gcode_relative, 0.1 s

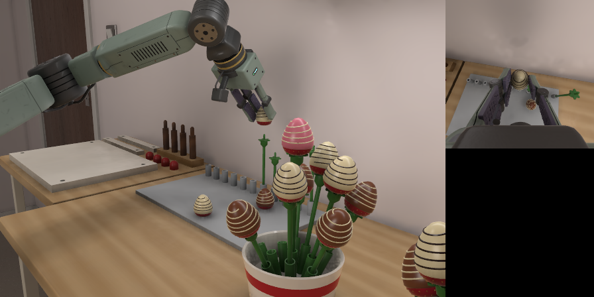R 881 -106 213, 66 13 -74, 19 -98 0, 32. Base. Camera 241 -784 358, 60 76 -24, 78 -62 -1

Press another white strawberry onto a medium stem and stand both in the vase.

G91 G1 X0.0 Y0.0 Z0.0 A0.0 B0.0 C0.0 S26.1
